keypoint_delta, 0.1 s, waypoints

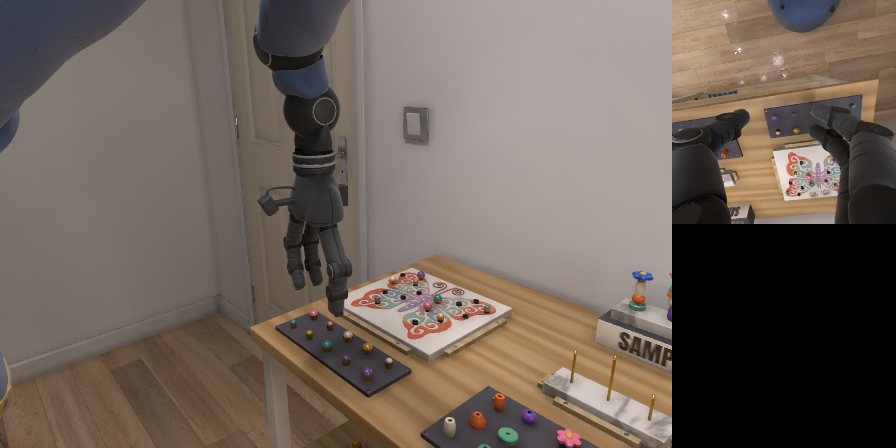R -37 326 679, -1 100 -1, -43 0 90, 81, tips 0 -58 177, 15 46 178, -15 46 178. Camera 512, -1 32 95, 100 4 0

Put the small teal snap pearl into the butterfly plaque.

R500527498482500531515498474t500516500i500480500m500480500
